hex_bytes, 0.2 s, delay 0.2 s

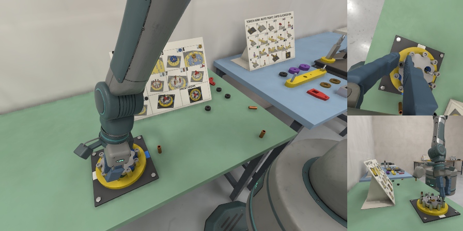R -199 419 216, -33 93 -13, -46 -4 89, 14. Camera 499, -2 69 72, 100 4 0

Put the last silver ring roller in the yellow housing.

7E47FC84A80F814805E5C
